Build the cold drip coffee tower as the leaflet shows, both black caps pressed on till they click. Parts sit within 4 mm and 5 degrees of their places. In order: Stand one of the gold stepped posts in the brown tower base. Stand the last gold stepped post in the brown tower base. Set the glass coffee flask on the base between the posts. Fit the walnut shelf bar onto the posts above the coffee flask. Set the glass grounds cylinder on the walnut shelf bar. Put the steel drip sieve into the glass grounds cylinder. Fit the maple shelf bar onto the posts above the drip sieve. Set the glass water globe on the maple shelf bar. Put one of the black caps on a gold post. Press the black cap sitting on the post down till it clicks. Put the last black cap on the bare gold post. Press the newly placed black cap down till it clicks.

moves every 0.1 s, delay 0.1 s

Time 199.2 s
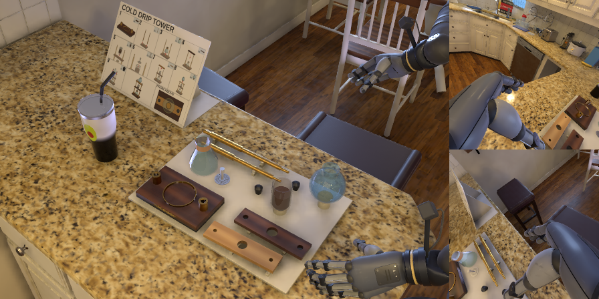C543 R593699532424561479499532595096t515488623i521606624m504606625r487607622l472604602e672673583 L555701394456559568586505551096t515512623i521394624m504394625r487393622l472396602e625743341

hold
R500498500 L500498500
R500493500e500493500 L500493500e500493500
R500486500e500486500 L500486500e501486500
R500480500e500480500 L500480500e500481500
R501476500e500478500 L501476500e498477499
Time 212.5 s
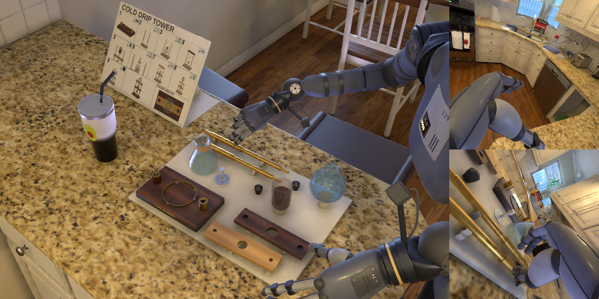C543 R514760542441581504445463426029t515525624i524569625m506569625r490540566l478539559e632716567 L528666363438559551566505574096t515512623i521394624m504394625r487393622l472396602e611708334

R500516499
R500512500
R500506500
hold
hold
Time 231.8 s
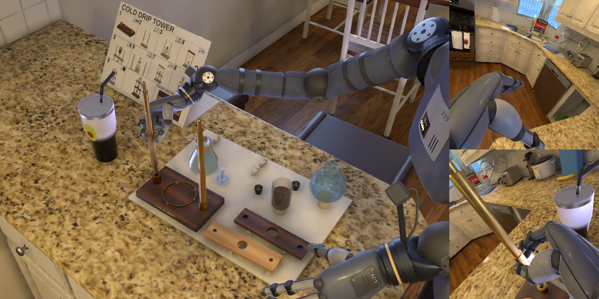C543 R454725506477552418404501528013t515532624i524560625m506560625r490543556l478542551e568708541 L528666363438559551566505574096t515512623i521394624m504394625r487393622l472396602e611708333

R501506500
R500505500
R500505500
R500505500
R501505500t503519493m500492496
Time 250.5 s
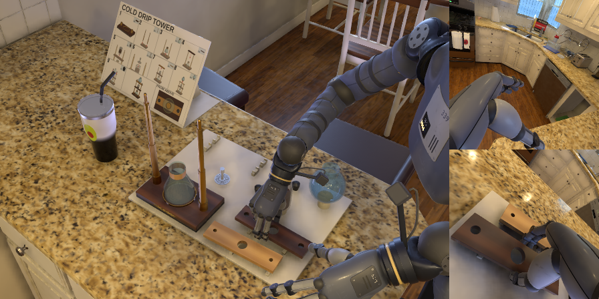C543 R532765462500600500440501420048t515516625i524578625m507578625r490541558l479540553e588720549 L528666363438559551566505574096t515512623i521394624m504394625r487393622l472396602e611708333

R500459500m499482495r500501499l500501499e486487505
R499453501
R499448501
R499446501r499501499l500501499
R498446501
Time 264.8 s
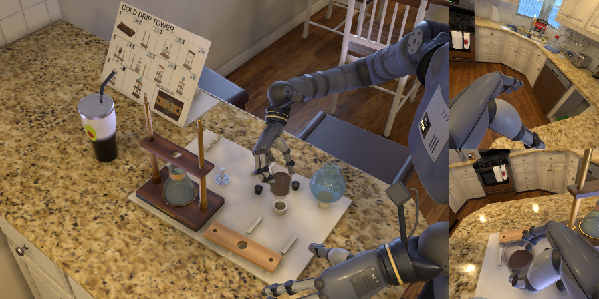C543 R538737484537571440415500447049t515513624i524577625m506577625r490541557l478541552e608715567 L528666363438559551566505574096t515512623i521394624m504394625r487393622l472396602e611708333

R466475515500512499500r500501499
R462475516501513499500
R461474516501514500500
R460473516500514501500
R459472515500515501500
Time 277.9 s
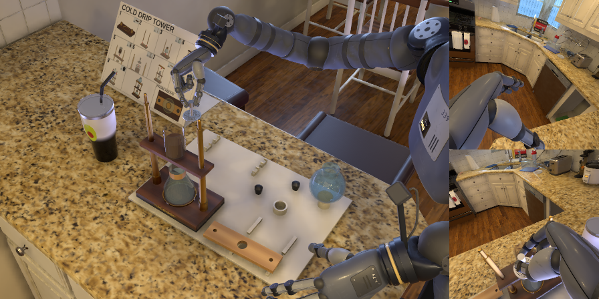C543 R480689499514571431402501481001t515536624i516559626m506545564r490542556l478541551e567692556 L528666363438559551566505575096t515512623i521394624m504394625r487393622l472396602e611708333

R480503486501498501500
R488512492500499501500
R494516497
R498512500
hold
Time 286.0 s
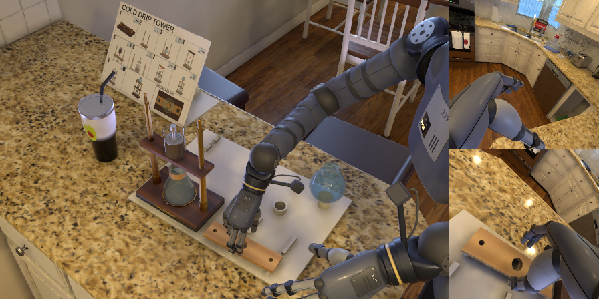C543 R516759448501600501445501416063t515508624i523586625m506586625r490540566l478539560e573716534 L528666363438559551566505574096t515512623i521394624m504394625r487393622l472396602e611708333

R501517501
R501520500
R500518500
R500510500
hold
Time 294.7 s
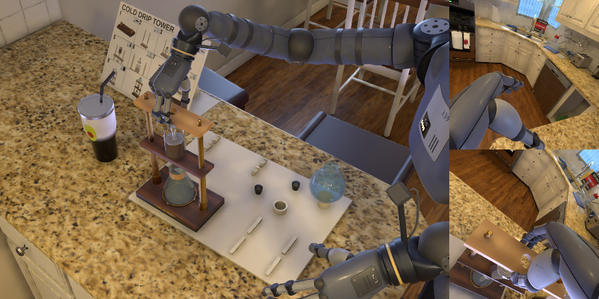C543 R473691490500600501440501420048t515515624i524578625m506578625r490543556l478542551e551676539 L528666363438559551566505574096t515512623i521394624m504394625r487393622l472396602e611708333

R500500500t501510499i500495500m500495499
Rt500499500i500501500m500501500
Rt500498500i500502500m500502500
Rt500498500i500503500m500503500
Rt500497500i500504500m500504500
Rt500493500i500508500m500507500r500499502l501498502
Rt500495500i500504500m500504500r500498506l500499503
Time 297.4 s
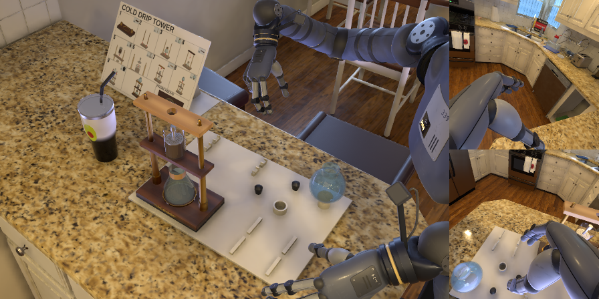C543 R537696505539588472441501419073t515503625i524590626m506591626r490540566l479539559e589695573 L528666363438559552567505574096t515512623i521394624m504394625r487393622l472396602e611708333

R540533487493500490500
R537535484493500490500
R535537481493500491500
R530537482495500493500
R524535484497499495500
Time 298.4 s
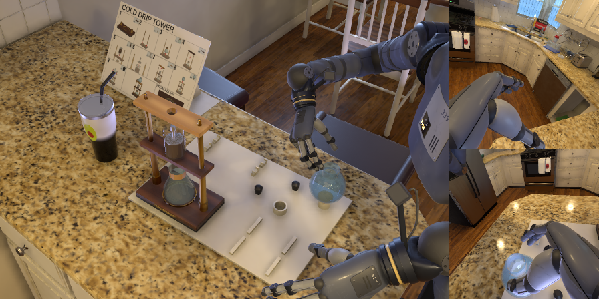C543 R568728490557571459441501419073t515503625i524590626m506591626r490540566l479539559e619708574 L528666363438559551567505574096t515512623i521394624m504394625r487393622l472396602e611708333

hold
Rt500501500i500499500m500498500
R501503499499501500500t500504500i500496500m500495500
R503509497
R505514496t500504500i500496500m500495500
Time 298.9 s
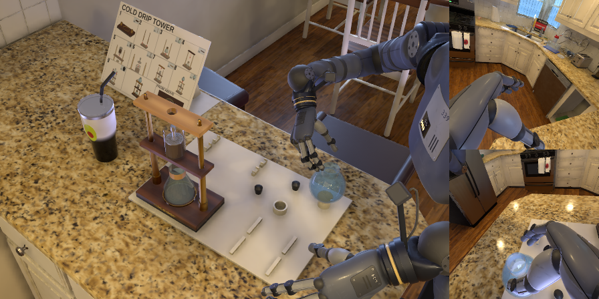C543 R569729490557571458441500419070t515504625i524589626m506588626r490540566l479539559e619709574 L528666363438559551567505574096t515512623i521394624m504394625r487393622l472396602e611708333

R506517495500500499500t500504500i500496500m500495500
R506516496t500504500i500496500m500495500
R505512497t500504500i500495500m500495500
R503507498t500504500i500495500m500495500
Rt500504500i500495500m500494500
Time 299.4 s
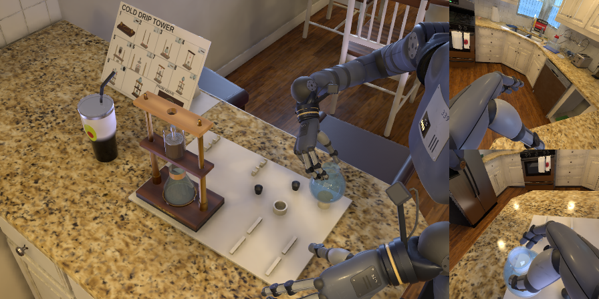C543 R572737488558570458441500420055t515511625i524581626m506580626r490540566l479539559e623711572 L528666363438559551566505574096t515512623i521394624m504394625r487393622l472396602e611708333

R500500500t500504500i500495500m500494500
Rt500504500i500494500m500494500
Rt500504500i500494500m500500499
Rt500504500i500494500m500501500
Rt500499500i500494500
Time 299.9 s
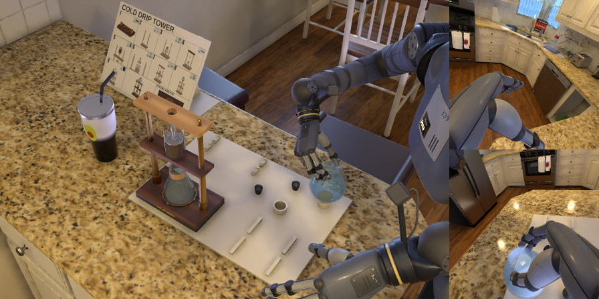C543 R572737488557570458440500420043t515516625i524573626m507574626r490540566l479539559e623711572 L528666363438559551566505575096t515512623i521394624m504394625r487393622l472396602e611708333

Rt500509499i499495499m500495499
Rt501523495i498490497m499489497r500500497l500501498
Rt503535490i498485496m499484495l501500497
Ri498484495m499484494r500500497l501501497
Rt504534490i498481495m499482494r500500497l501501498
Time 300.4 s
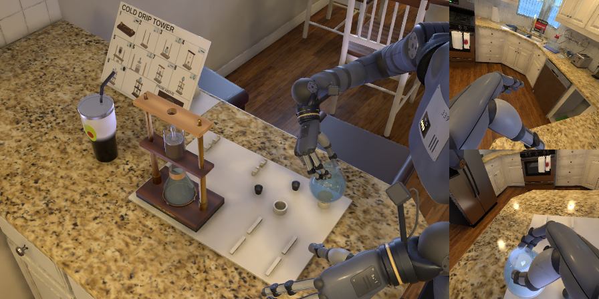C543 R572737488557570458440500420038t514519624i524571626m506573625r490540564l479539557e623711572 L528666363438559551566505574096t515512623i521394624m504394625r487393622l472396602e611708333

Rr500500497l500500498
Rr500500497l500500498
Rt505534489r500500497l500500498
R501493500
R501482500r500501498l500501498
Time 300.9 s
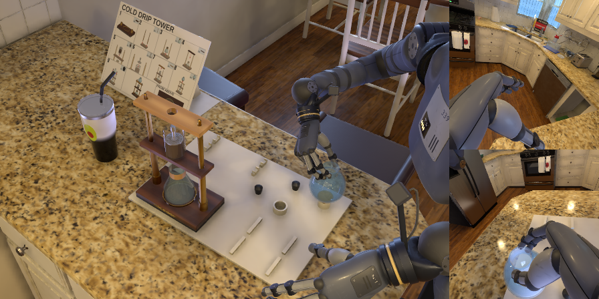C543 R572737487557570458440500420037t514519624i524570626m506572625r490540559l479540554e623711572 L528666363438559551566505574096t515512623i521394624m504394625r487393622l472396602e611708333

R499472501500501500500
R497467501
R490465503500503500500i498481494r499501499l500501499
R480465505500507500500
R470465508501510500500
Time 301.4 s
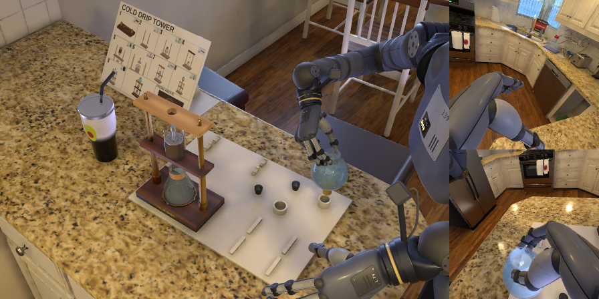C543 R570723488556571456438500421037t515519624i524571626m506572625r490541557l478541552e619707575 L528666363438559551566505574096t515512623i521394624m504394625r487393622l472396602e611708333

R463466509501512500500r500501499
R460465510500514500500
R460465510500514500500
R460465511501514500500
R459465510501514500500
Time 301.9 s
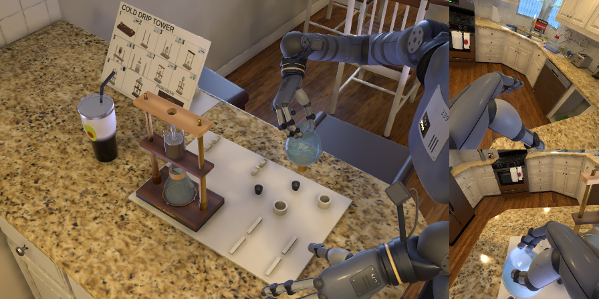C543 R550704493544571446422501437037t515519624i524570626m506571625r490542556l478542551e607702577 L528666363438559551566505575096t515512623i521394624m504394625r487393622l472396602e611708333

R459465510501514501500
R459465510500514501500
R459465509500515500500
R460465508501515500500
R460465507501515501500
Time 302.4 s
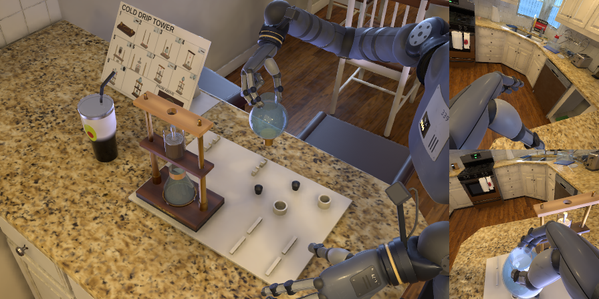C543 R527685498529572437408502460037t515519624i524570626m506571625r490542556l478542551e592695575 L528666363438559551566505575096t515512623i521394624m504394625r487393622l472396602e611708333

R459466507501515501500
R458466506501515501500
R458466504501515501500
R458466502501515501500
R458467500501516501500
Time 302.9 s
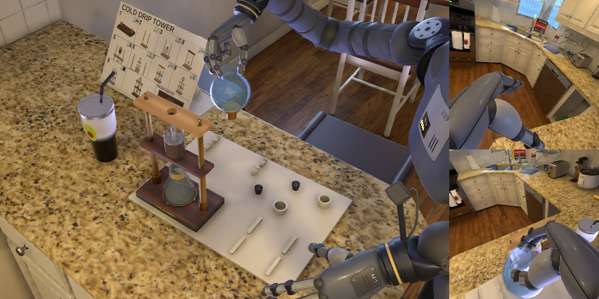C543 R503667502510574433401501487037t515519624i524570626m506571625r490542556l478542551e575684569 L528666363438559551566505575096t515512623i521394624m504394625r487393622l472396602e611708333

R458469497501516501500
R458471493501516501500
R462476488501516501500
R467482484501514501500
R476491483501511501500
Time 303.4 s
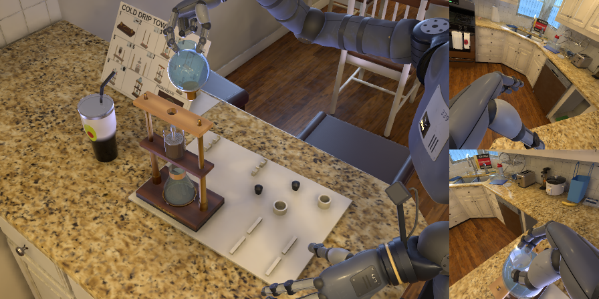C543 R479651500490575434401501516037t515519624i524570626m506571625r490542556l478542551e560671557 L528666363438559551566505575096t515512623i521394624m504394625r487393622l472396602e611708333

R485499484500507501500
R492508489500504500500
R496515495500503500500
R499513498
hold
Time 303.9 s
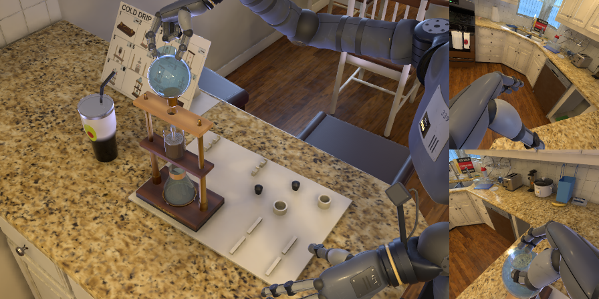C543 R471652493482575437404501529037t515519624i524570626m506571625r490542556l478542551e555669550 L528666363438559551566505575096t515512623i521394624m504394625r487393622l472396602e611708333

R501500500
hold
hold
hold
R501500500
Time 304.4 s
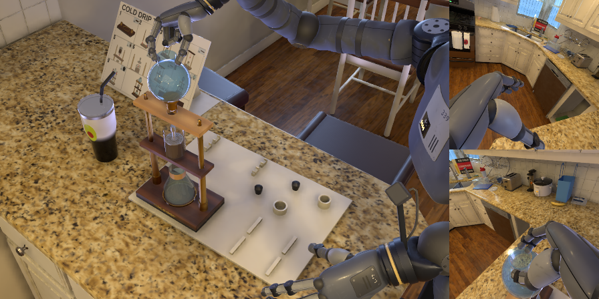C543 R471653493481575437404500529037t515519624i524570626m506571625r490542556l478542551e555670551 L528666363438559551566505575096t515512623i521394624m504394625r487393622l472396602e611708333

R501502499501500502500
R502504499501500503500
R502504499
R501504500
R500505501
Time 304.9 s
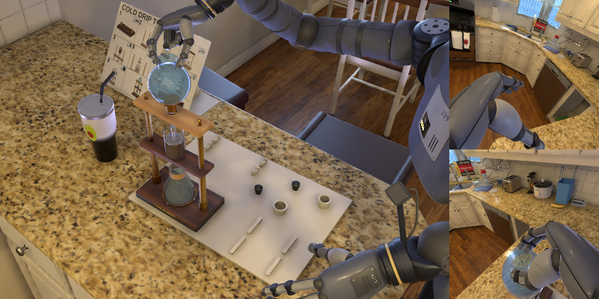C543 R471656492479575437404498529037t515519624i524570626m506571625r490542556l478542551e556672551 L528666363438559551567505574096t515512623i521394624m504394625r487393622l472396602e611708333

R500505501
R501505500
R501505500
R501505500
R500504500
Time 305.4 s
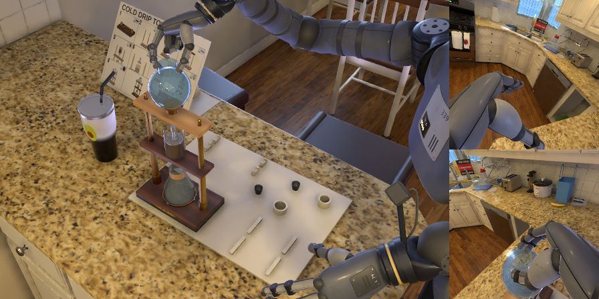C543 R471659493479575437404498529037t515519624i524570626m506571625r490542556l478542551e557674552 L528666363438559551567505574096t515512623i521394624m504394625r487393622l472396602e611708333

R500504500
R501505500
R501505500
R501505500
R501505500
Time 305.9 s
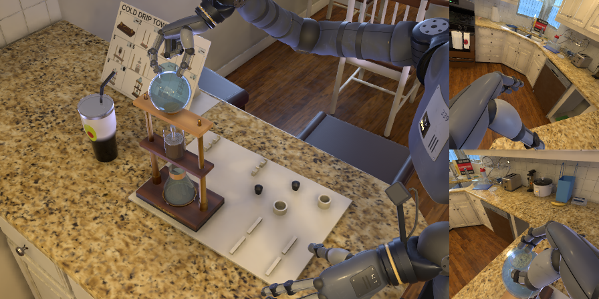C543 R471662493479575437404498529037t515519624i524570626m506571625r490542556l478542551e558676552 L528666363438559551567505574096t515512623i521394624m504394625r487393622l472396602e611708333

R500505500
R500503500
hold
hold
Rt503524494i498486496m500489497r500501500
Rt501507499i499496499m500497499r500501500
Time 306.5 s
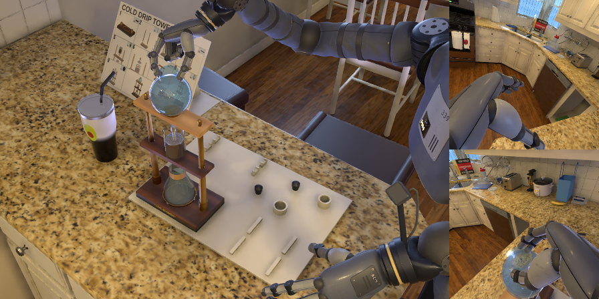C543 R471663493479575437404498529037t516519624i524571626m506571625r490542556l478542551e558677553 L528666363438559551566505574096t515512623i521394624m504394625r487393622l472396602e611708333

R500499500t500499500i500501500m500501500r500499500
Rt500498500i500502500m500502500r500499500
Rt500497500i500503500m500503500
R501498501t500497500i500505500m500504500
R502492506t499490500i500512500m500512500r500498503l501498503
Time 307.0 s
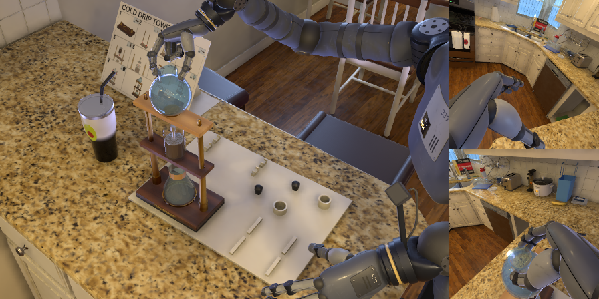C543 R471663493479575437404498529044t516516624i524574626m506575625r490542556l478542551e558677552 L528666363438559551567505574096t515512623i521394624m504394625r487393622l472396602e611708333

R504486511t499492500m500510500r500499506l501498505
R507479517t500495500r500499505l501498505
R512474521t500499500l500499502
R519473521r500500502l500500502
R525474517t500501500r500500502l500500502
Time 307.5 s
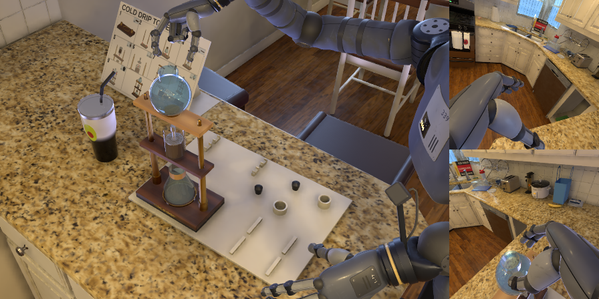C543 R475653500479575437404498529063t515508624i524585626m506585625r490540562l479539556e559673556 L528666363438559551567505574096t515512623i521394624m504394625r487393622l472396602e611708333

R524479512r500500502
R518485508r500500502l500500502
R510493503r500500502
hold
hold
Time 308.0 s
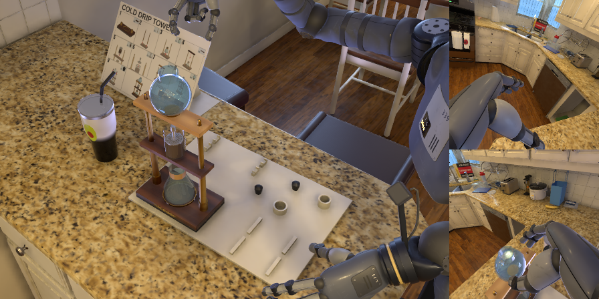C543 R485645505479575437404497529062t515508624i524585626m506585625r490540565l479539559e562669561 L529666363438559551567505574096t515512623i521394624m504394625r487393622l472396602e611708333

hold
hold
Rt500498500i499503500m499495499
Rt500492501i496510501m498479490
Rt500485500i494514500m499466472
Rt500483498i494515497m501468458
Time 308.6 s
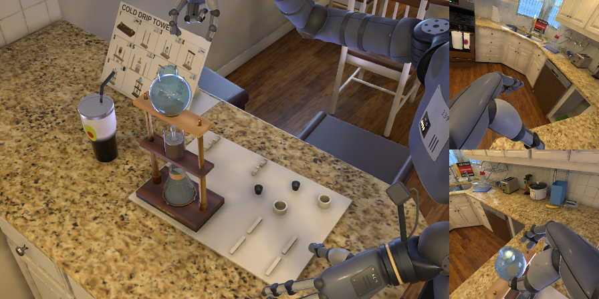C543 R485645505479575437404498529063t515505625i523590626m505576622r490540566l479539559e562669561 L528666363438559551566505574096t515512623i521394624m504394625r487393622l472396602e611708333

Ri495509497m502482467
Rm501494483
Rm500498493
Rt500499500m500500494
Rm500500496
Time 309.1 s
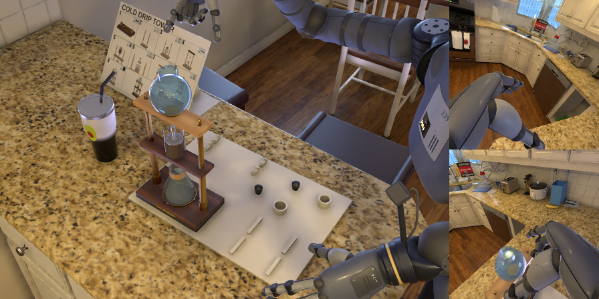C543 R484645505479575437404498529071t515488623i516605624m506544578r490540566l479539559e562669561 L528666363438559551567505574096t515512623i521394624m504394625r487393622l472396602e611708333

hold
hold
hold
R502509501t500508502i499485502
R505520501t500511502i499482502
R507531501500501500500t500512501i500485501
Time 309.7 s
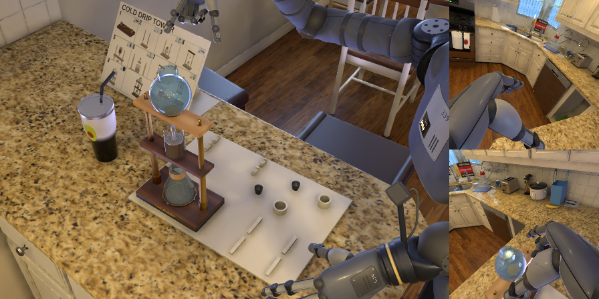C543 R485647505479575437404498529068t515490624i515601625m506544574r490540566l479539559e563670562 L528666363438559551566505574096t515512623i521394624m504394625r487393622l472396602e611708333

R509538502t500510500i500489500
R510545502499501500500t500509499i500496500e524525516
R511549501499502500500t500510500i500496500
R512551501499502500500t500502500i500499500
R513551501t500506500i501489499m500500499r500500499l500500499
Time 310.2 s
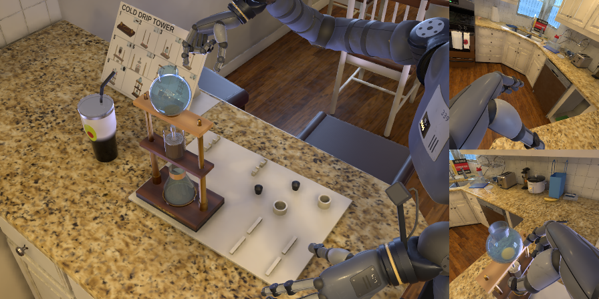C543 R489668506478575437405498531041t515508624i515583626m506544574r490540566l479539559e574683569 L528666363438559551567505574096t515512623i521394624m504394625r487393622l472396602e611708333

R513550501499501500500t500501500i500498500m500500499r500500501l501500500
R514550501499502500500t500503500m500500501r500500501
R516550502t500503500m500500501l500500501
R517549502500502500500i500501500
R519548502499502500500
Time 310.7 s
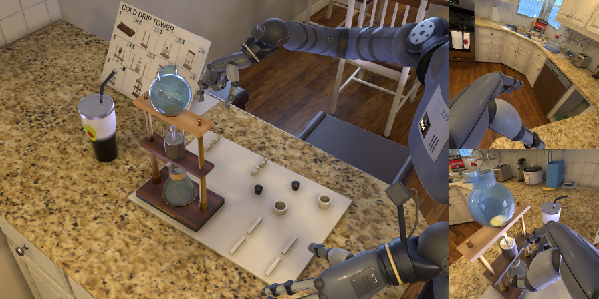C543 R497696506476573437406498534035t515512625i515580626m506544575r490540566l479539559e590695574 L528666363438559551567505574096t515512623i521394624m504394625r487393622l472396602e611708333

R521548502499502500500e532509508
R524546502499502500500
R526545502499502499500
R529544503
R531541503500502500500
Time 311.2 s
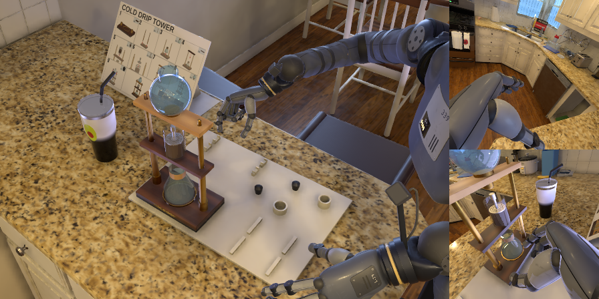C543 R509722507473573437407499538033t515514625i515580626m506544575r490540566l478539560e608701577 L528666363438559551567505574096t515512623i521394624m504394625r487393622l472396602e611708333

R535538503499502500500
R538535503499502500500
R541532504499502500500
R544528503499502500500
R546521504e545495498
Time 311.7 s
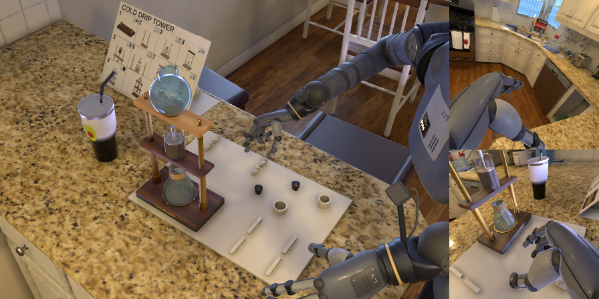C543 R529742509471572436409499541033t515514625i515580626m506544575r490540566l479539560e630704578 L528666363438559552567505574096t515512623i521394624m504394625r487393622l472396602e611708333

R546516504500502500500e545491497
R543511503e543490494
R538509502499501499500
R527512499499501499500
R517516495
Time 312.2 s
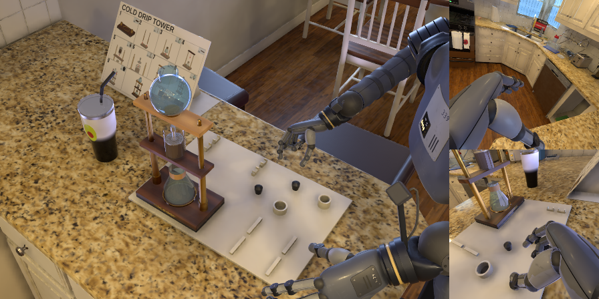C543 R552750510469571437410500543033t515514625i515580626m506544575r490540566l479539560e654700575 L528666363438559551567505574096t515512623i521394624m504394625r487393622l472396602e611708333

R507518493
R502518492
R499511495
hold
hold
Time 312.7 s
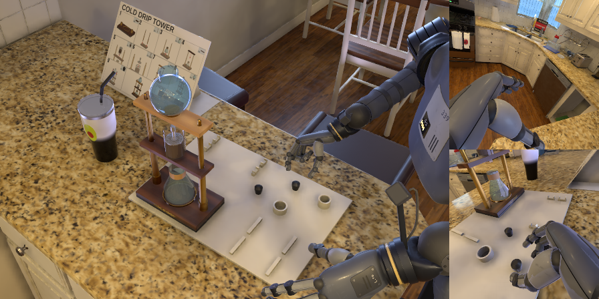C543 R557758507469571437410500544033t515514625i515580626m506544575r490540566l479539560e660705568 L528666363438559551566505575096t515512623i521394624m504394625r487393622l472396602e611708333

hold
hold
R499505498500501500500t500504500i500496500
R498511495t500505500i500495500
R497514493i500495500
R497515492t500504500i500494500
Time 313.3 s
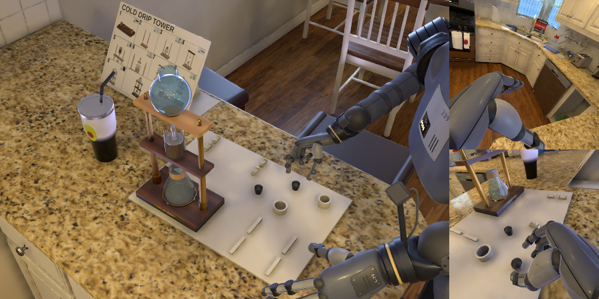C543 R556761506469571437411500545028t515517625i515577626m506544575r490540566l479539560e660707566 L528666363438559551567505574096t515512623i521394624m504394625r487393622l472396602e611708333

R497514494t500504500i500494500
R498510496t500504500i500494500
R499505497t500505500i500494500
Rt500505500i500494500
Rt500505500i500494500
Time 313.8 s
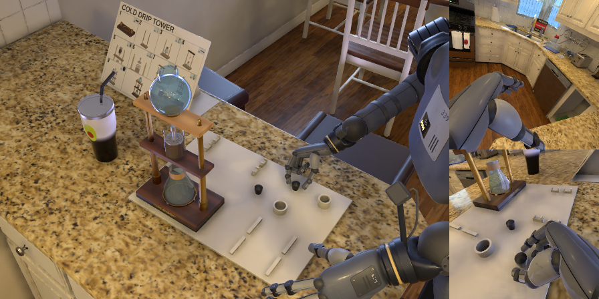C543 R555767503469571437411500545018t515523625i515568626m506544575r490540566l479539560e659712562 L528666363438559551566505574096t515512623i521394624m504394625r487393622l472396602e611708333

Rt499505500i500494500
Rt500505500i501494500
Rt500504499i500495499
Rt501510497i502489496m500500498r500500498l500500498
Rt501516495i502484494m500500497r500500497l501500497
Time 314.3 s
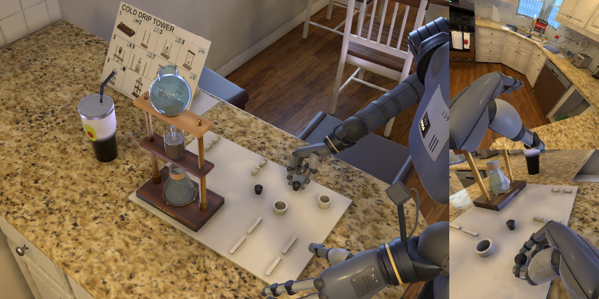C543 R555767503469571437411500545011t515527625i515563626m506544575r490540566l479539560e659712562 L528666363438559551566505574096t515512623i521394624m504394625r487393622l472396602e611708333

Rt502518494i503483493m500500497r500500497
Rt502519494i503483494m500500497r500500497l501501497
Rm500500497r500500497
Rt502518495m500500497r500500497l500500498
R500498501m500500497r500500497l500500498
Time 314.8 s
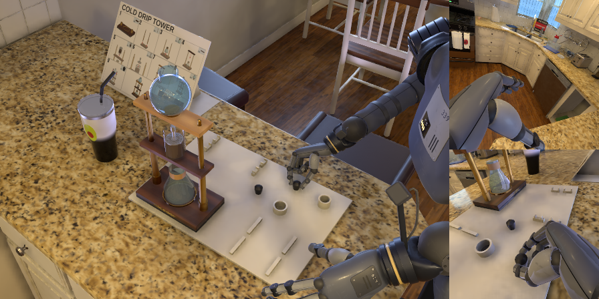C543 R555767503469571437411500545009t515529624i516561625m506544570r490540562l479540555e659712562 L528666363438559551566505574096t515512623i521394624m504394625r487393622l472396602e611708333

R500490501
R499480501m500500497r500501497l500501498e497491511
R495472504499501500500e493489515
R490468508499502500500m500500497l500501498e489487517
R484465513500504500500m500500497r499501499e485487519
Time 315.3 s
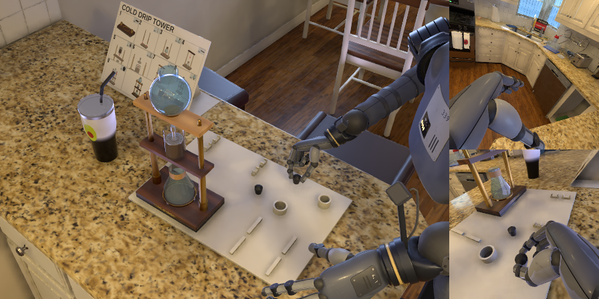C543 R554759504468571437411500545009t515529624i516561625m506544566r491541558l479541553e658709566 L528666363438559551566505574096t515512623i521394624m504394625r487393622l472396602e611708333

R479464517500504500500
R476463518500504500500
R475461518500505500500m500501499r500501499l500501499
R475460518500505500500
R475460517500505500500e473482517
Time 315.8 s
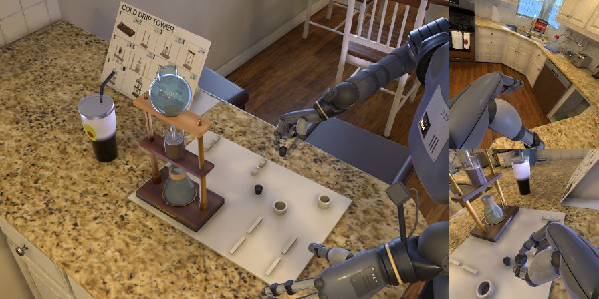C543 R543739513463571439415500552009t515529624i516561625m506544563r490542557l478541551e647701577 L528666363438559551566505574096t515512623i521394624m504394625r487393622l472396602e611708333

R474459516500506500500e471482516
R474458515500506500500e470483513
R474458513500505500500e469484510
R474458510500505500500e468486508
R474458507501506501500e466491504
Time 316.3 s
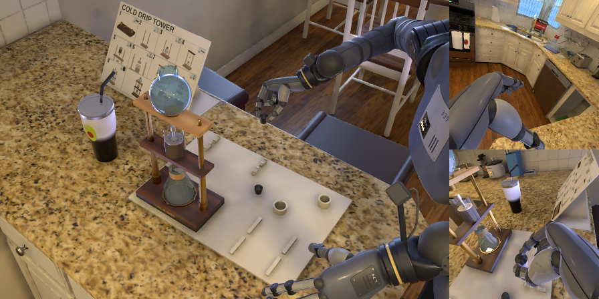C543 R528716522458571443420501561010t515529624i516561625m506545562r490542556l478542551e631692585 L528666363438559551566505575096t515512623i521394624m504394625r487393622l472396602e611708333

R475459504501506501500t503518495r500501500e465498499
R477460500500505500500e462504494
R478461496500505500500
R478461491500505500500
R478462485500505500500
